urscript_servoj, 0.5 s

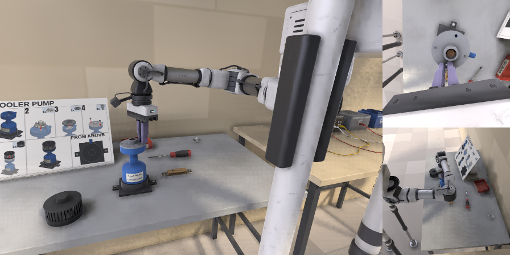R joints 14 91 -84 111 -87 94 161, 585 310 181, 0 1 -100, 90 44 0, 8. Torso joints 684. Base. Camera -93 407 441, 88 -36 -31, -36 -93 4
servoj([0.2397, 1.5831, -1.4739, 1.9388, -1.5218, 1.6493, 2.8171])
rq_move(236)
set_torso([0.684])
set_base([0.000, 0.000, 0.0000])

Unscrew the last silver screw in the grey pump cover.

servoj([0.2371, 1.5811, -1.4726, 1.9343, -1.5191, 1.6545, 2.5024])
rq_move(243)
set_base([0.000, 0.000, -0.0001])
